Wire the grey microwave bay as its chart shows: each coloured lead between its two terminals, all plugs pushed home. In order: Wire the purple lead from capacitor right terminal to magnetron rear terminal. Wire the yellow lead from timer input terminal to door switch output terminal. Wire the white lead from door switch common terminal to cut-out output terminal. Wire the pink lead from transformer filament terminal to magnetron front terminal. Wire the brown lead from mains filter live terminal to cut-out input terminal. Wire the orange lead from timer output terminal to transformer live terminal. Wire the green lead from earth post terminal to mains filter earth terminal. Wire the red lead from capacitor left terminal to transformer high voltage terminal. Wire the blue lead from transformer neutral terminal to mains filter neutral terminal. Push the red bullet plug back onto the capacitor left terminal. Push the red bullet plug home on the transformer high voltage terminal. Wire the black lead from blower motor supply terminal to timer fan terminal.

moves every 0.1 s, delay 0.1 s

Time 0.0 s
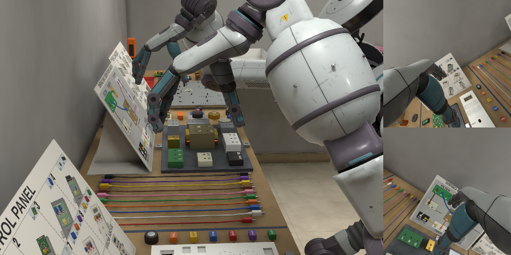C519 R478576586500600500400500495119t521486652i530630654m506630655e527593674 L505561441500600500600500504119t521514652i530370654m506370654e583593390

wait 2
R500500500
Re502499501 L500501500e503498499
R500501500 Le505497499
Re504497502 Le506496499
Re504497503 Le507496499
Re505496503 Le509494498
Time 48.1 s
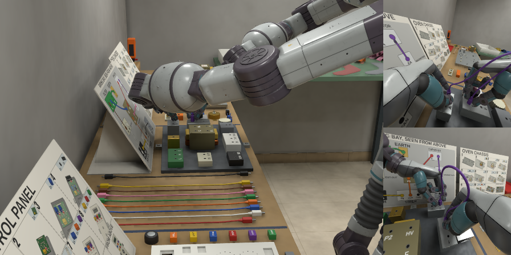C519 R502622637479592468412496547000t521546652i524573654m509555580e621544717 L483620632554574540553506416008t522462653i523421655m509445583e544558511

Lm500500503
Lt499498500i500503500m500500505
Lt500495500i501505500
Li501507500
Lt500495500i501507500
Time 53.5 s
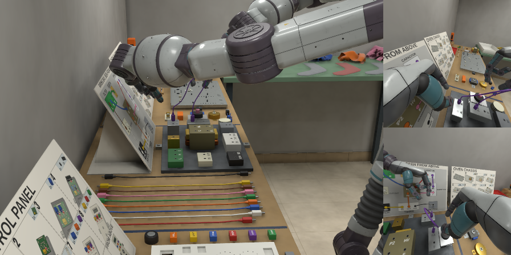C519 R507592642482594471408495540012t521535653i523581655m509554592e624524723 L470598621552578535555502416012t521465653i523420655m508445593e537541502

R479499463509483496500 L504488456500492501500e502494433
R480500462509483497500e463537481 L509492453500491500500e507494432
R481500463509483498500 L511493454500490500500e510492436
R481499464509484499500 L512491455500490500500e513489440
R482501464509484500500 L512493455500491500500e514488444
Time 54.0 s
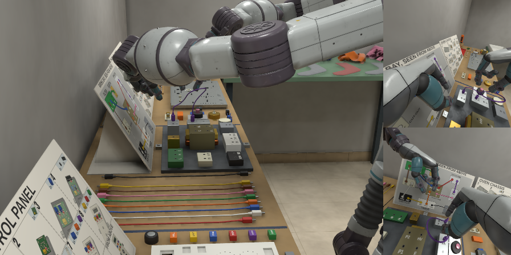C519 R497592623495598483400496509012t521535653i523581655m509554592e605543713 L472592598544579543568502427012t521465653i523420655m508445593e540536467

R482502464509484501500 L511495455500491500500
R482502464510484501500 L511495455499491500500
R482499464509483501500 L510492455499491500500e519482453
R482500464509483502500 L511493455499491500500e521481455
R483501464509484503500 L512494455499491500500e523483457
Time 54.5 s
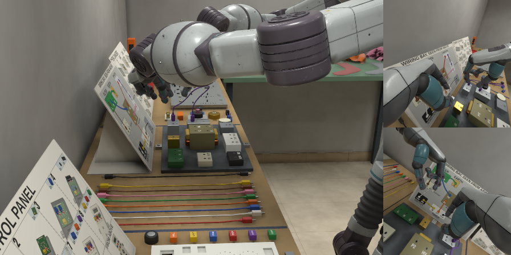C519 R488592607497600498402496481012t521535653i523581655m509554592e589551702 L477589576536580548579502438012t521465653i523420655m508445593e548529445

R483501464509484503500 L512493455499491500500e524483459
R483500465509484504500 L511493455500491500500e525482461
R484501464508484504500 L511493455499491500500
R484501464508484504500 L511494455499491499500
R483500465507483505500 L511493456499491500500
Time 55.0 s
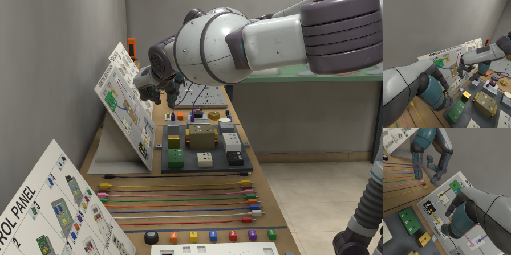C519 R479593588490599513412497452012t521535653i523581655m509554592e573555687 L483585552526581553589502454011t521465653i523420655m508445593e561520423

R484502465507483506500e478498477 L512494455499491500500e531486469
R484502465507484506500 L512493455499491500500e532486470
R484500466506484507500 L511493456499491500500e533489472
R485502466506484507500 L512495456499491499500e534492474
R484501466506483508500 L511493455499490499500
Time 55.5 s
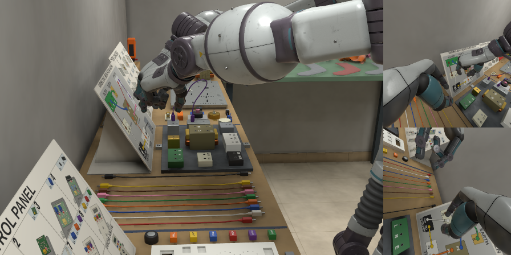C519 R468593568473594521434498425012t521535653i523581655m509554592e558555671 L489582526515582555596501472012t521465653i523420655m508445593e582512403

R484501466505483508500 L511492455499490500500
R486505468504484508500 L512494456498491500500
R486505469504484508500 L512494456498491499500
R486507471503483509500 L511493456499491499500e537493482
R487510473503483509500 L511494456499491500500e537493484
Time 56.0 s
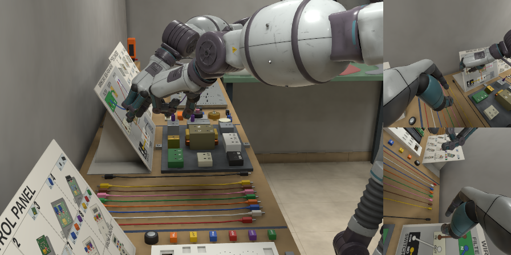C519 R459594550453586519460498409012t521535653i523581655m509554592e551554661 L495578502505583555599500490011t521465653i523420655m508445593e603510391

R489516477503484509500 L511494456499491500500e538495485
R491519480502484509500 L511494456499490499500e537498487
R493527484501483509500 L512494456499490499500e538497488
R494535489500483509500 L512494456499491500500e537496490
R494544493500485508500 L511493456499491500500
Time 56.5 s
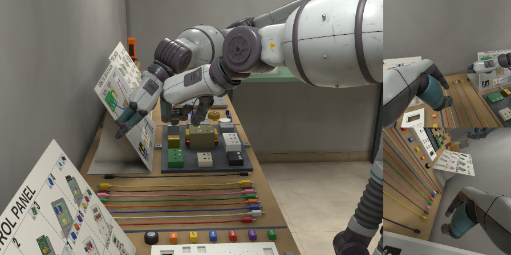C519 R453605538436576506490499401012t521535653i523581655m509554593e549556656 L500575478496584554600500508012t521465653i523420655m508445593e623508384

R494549495500488507500 L511493457498491499500
R494545497499493505500 L509495463499492499500
R494536499499497502500 L507496472499494500500
R497521500 L504498484
hold
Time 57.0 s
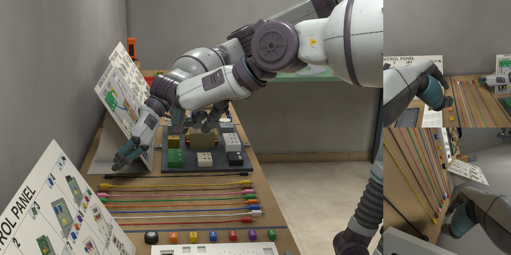C519 R449626535429570496505498400012t521535653i523581655m509554593e550561652 L505571459488585552598500521011t521465653i523420655m508445593e637507382

L499500500500500499500
R500501501 L499501501
hold
R499501500
R495507498
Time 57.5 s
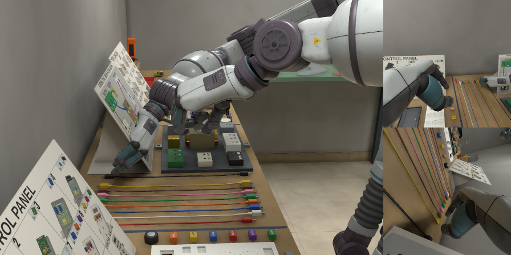C519 R449627536429570495505498400012t521535653i523581655m509554593e550561652 L504572459489585552598500521011t521465653i523420655m508445593e637507382

R489515497500501500500
R487519497500502500500
R488519498
R491515498
R493510499
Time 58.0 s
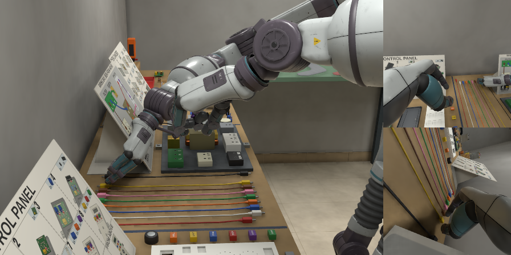C519 R444635534429571497503498400012t521535653i523581655m509554593e548563645 L504572459489585552598500521011t521465653i523420655m508445593e636507382

R497507500
R500507500
R500506500
R500504500 L500500500
R500504500
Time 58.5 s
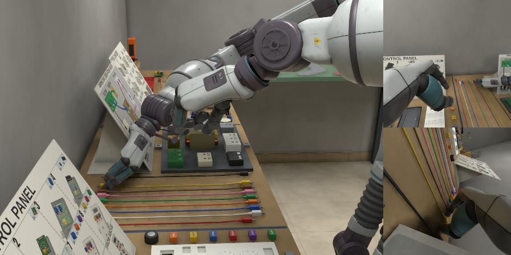C519 R442638534429570496503498400011t521535653i523580655m509554593e548563644 L504571459489585552598500521011t521465653i523420655m508445593e637507382

R500504500501500499500t500501500
hold
hold
Rt500502500i500500501
Rt500505500i500497500
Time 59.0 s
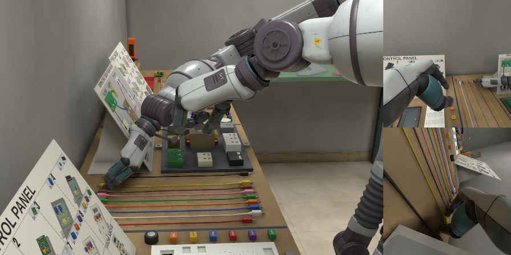C519 R442638534429571497503498400011t521536653i523580654m509554593e548563644 L505572459489585552598500521011t521465653i523420655m508445593e636507382

Ri500496500
Rt500505500i501495500
Rt500504500
Rt500504500i501494500
Rt500504500i501493500
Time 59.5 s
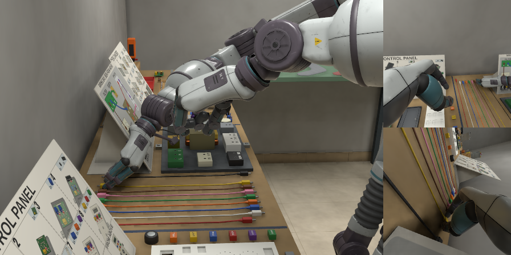C519 R443638534429570496503498400003t521542653i523577655m509554593e548563643 L505572459489585552598500521011t521465653i523420655m508445593e637507382

Rt500504500i501492499
Rt500504500i501491499
Rt500502499i501493498
R499505503t501505498i502489497m500500498
Rt501509497i502485495m500499496
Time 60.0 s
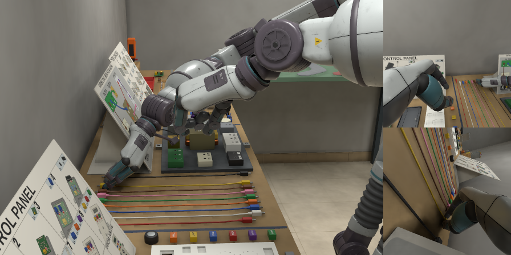C519 R443637533429570496503498400000t521545653i523575656m509554592e548563643 L505572459489585552598500521011t521465653i523420655m508445593e637507382

Rt501509497
Rt501509497i503484495m500500496
Rm500500496
Rm500500496
Rm500500496
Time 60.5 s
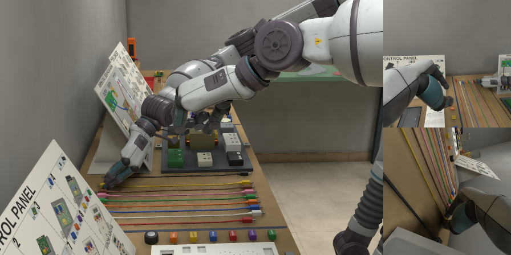C519 R443637533429570496503498400000t521547653i524574656m509554586e548563644 L505571459489585552598500521011t521465653i523420655m508445593e637507382

R499503503501501499500 L499500501
R497494503501504496500m500500496 L499502504
R494483502501507492500e494490497 L499505509
R493468499501509489500t501508498i501488496m500501497 L499507513
R494460499500511487500t501510497i501488496 L500509516
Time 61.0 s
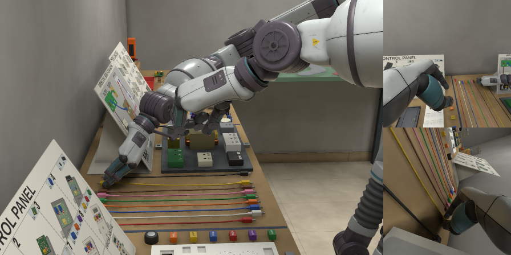C519 R441633535435576501496498400000t521545653i525572656m509554581e545560643 L504573461489585552598500521011t521465653i523420655m508445593e635507382

R498460500499512486500t502510497i502487496m500502498 L500511517
R500460502498513485500t502508498i501491497 L500511517
R502460503497513485500t502509498i501490497 L500510517
R505462504497512486500t502510497i502489497 L500510517
R508464504497512486500t502512496i502488496e493481504 L499511517
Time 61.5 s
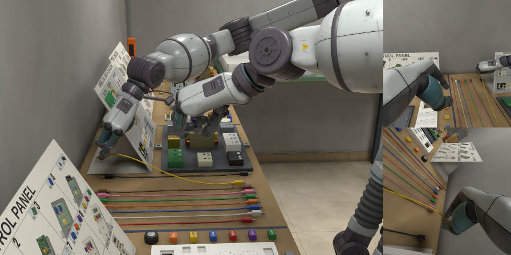C519 R442612535458590510474498404000t521545653i524572656m509556579e541551643 L504578470489585552598500521011t521465653i523420655m508445593e629509383

R509463505496513486500e494481506 L499510517
R512464506495513486500t502511497e497484508 L500510517
R514466506494512487500 L500510518
R516468507494512487500 L500510517
R517469508493512487500 L500510517e487502503
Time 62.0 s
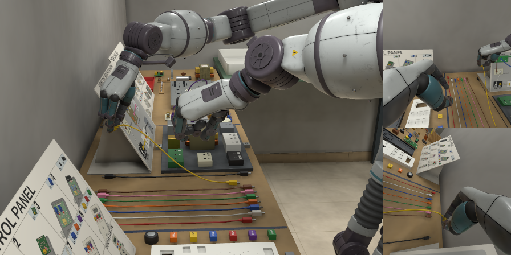C519 R450593538483598508452499412000t521545653i524572655m509556579e540543647 L504583479489585552598499521011t521465653i523420655m508445593e622511385

R519470508492512487500 L500510517e486502504
R521472507492512488500 L499510517
R522474508492513488500 L500510517
R523475508491512488500 L500510517
R523477509490512489500 L500510517
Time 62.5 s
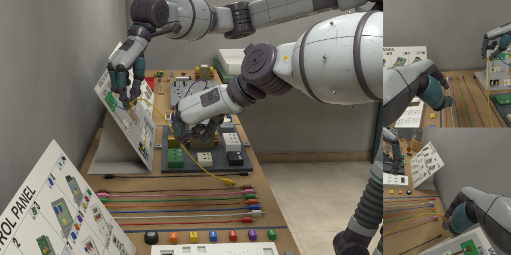C519 R460579541503600496435499424000t521545653i524572655m509556579e542541654 L504588487489585552598499521011t521465653i523420655m508445593e616513386

R524479509490512490500 L500510517
R524480509490512490500e513501524 L500510517
R525481509489512490500e514501525 L499509517
R525483508488512491500 L499510517
R525485508488512491500 L500510517e485506507
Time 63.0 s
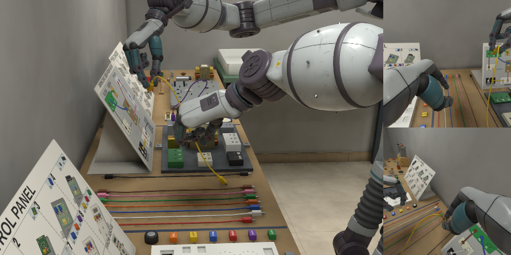C519 R475566546518594472418499443000t521545653i524572655m509556579e551543670 L504593497489585552598499521011t521465653i523420655m508445593e607518390

R525486507488512492500 L500509517e486506507
R525488507488512493500 L500509517e486508507
R525491506487512493500t503510497i501490497 L500511517e486509507
R524492506487512494500t503511497i502489497 L500511517e486510508
R520493504488510495500 L499509517e487509508
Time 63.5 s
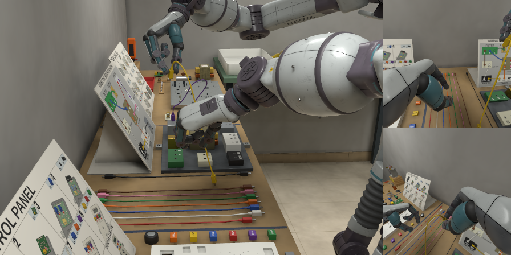C519 R489559548521582447407500463000t521545653i524572655m509556579e563547682 L504599506489585552598499521012t521465653i523420655m508445593e600522394

R517496503490509496500i502489497 L499510517e487509508
R513499502492507497500t502512496i501488496 L499512516e487510508
R510498501493505498500t502508497i501491497 L499512515e488511508
R506499501495503499500t502505499i501494498m500500501 L500513514e489511508
R503500501498502499500m500499502 L500514514e490511509
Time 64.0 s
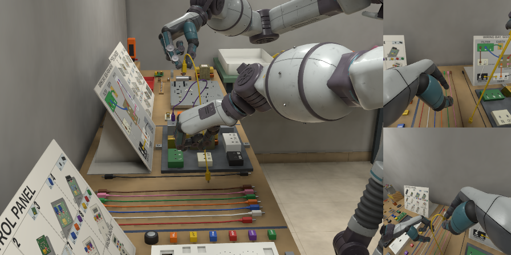C519 R496556549516572432403500477000t522545653i524572656m509556579e571551688 L503604515489585552598499522011t521465653i523420655m508445593e593528398

R501500502499501499500t502506499m500499503 L499514512e490511509
R499501505 L498516511e491512508
R497505512 L499519510e492513508
R496503518 L498515509e493512507
R497503518 L499513507e495510506
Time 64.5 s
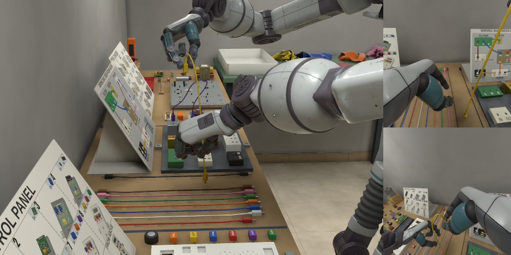C519 R496556552516571431402500478000t523544654i524572656m509555582e574550691 L503612521489585552598499521011t521465653i523420655m508445593e588533402

R498505512500500500500 L500513505e496509505
R498500506 L499505503500500501500e498504503
hold
hold
hold
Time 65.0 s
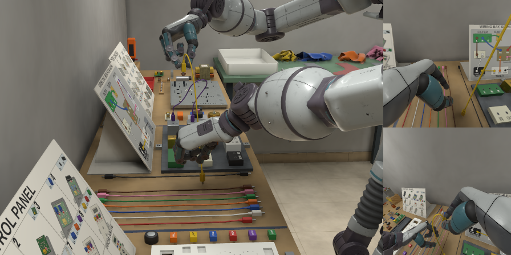C519 R495558557516571431402500478000t523544654i524572656m509555582e576550693 L502616523489585552598500522012t521465653i523420655m508445593e587536404

hold
hold
hold
hold
hold
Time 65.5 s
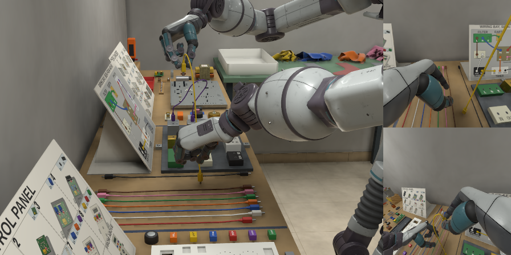C519 R495558557516571431402500478000t523544654i524572656m509555582e576550693 L502616523489585552598500522011t521465653i523420655m508445593e587536404

hold
hold
L506500501500495500500
L513499502499490500500
Rt500507498m500500501 L519499503499485500500
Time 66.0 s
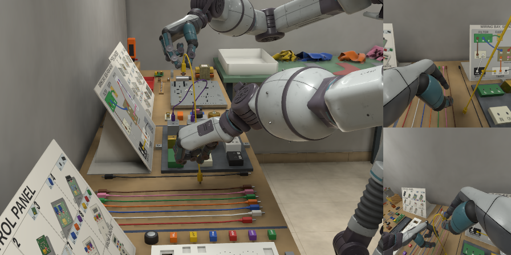C519 R495558557516571431402500478000t523544654i524572656m509555582e576550693 L504616523487585551597500526011t521465653i523420655m508445593e588538404

L522498504499482500500e497517509
L524499505498480500500e493518512
L523498506498480500500e490520516
R500500500 L523499506498480499500e488522519
L523500506498480498500e485524522
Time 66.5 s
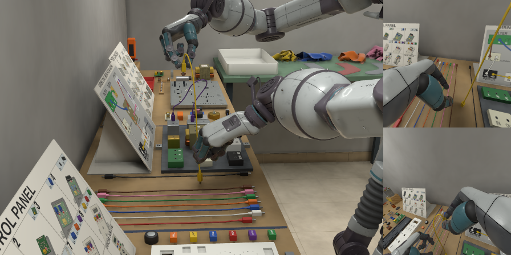C519 R495558557516571431402500478000t522545653i524573656m509555582e576549693 L514615524472586543585500553011t521465653i523420655m508445593e587545408

L520500508498480499500e482526526
L515502512498481499500e480527531
L498505518498486499500e477523534
L483511522498492499500e477518534
L481516519e483513526
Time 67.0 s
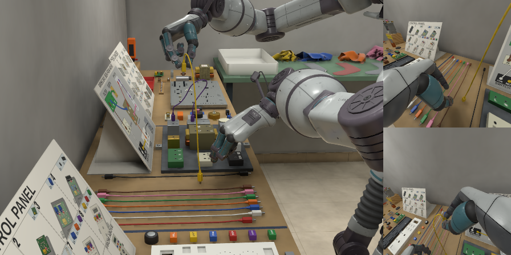C519 R495557557516571431402500478000t522545653i524573656m509555582e576549693 L521616529462587531563500578011t521465653i523420655m508445593e578558422

L486516512e491509515
L493510505e497505507
Le500502502
hold
hold
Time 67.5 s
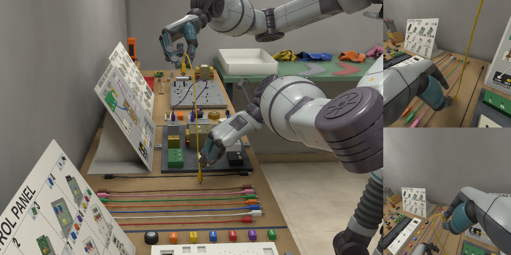C519 R495558557516571431402500478000t522545653i524573656m509555582e576550693 L515622534462588529561500579011t521465653i523420655m508445593e573562430

hold
hold
L497509504499497500500
L494517508498494500500
L492522510498495500500e492514521
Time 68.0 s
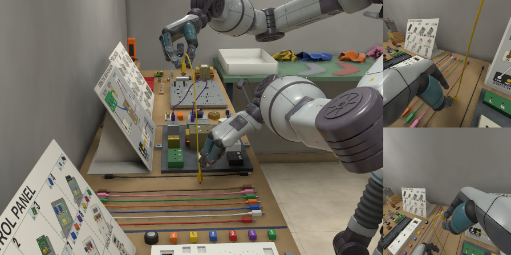C519 R495558557516571431402500478000t522545653i524573656m509555582e576550693 L514624535461588527559501581011t521465653i523420655m508445593e572566434

L490520509e493509516
L492517505e497506510
L495513503e499505506
L497507501e500503504
L499505501e500502503
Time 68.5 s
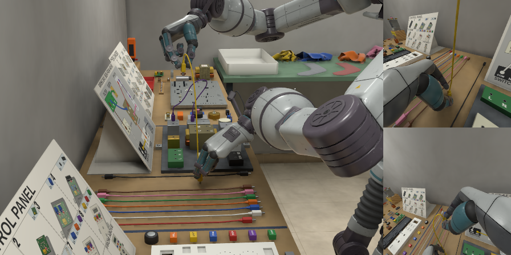C519 R495558557516571431402500478000t522545653i524573656m509555582e576550693 L510633539460588524556502583011t521465653i523420655m508445593e570569439

L499502501
hold
hold
hold
Lt500498500i500501500
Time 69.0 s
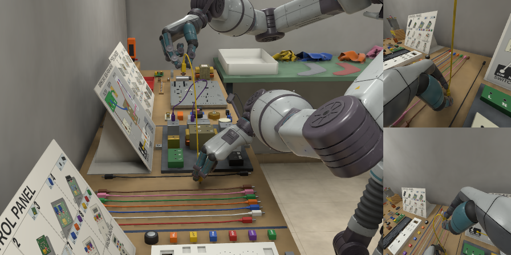C519 R495558557516571431402500478000t522545653i524573656m509555582e576550693 L510634539460588525556502583011t521465653i523420655m508445593e570569439

Lt500494500i500504500
hold
Lt500495500i500505500
Lt500495500i500505500
Lt500495500i500505500
Lt500495500i501505500
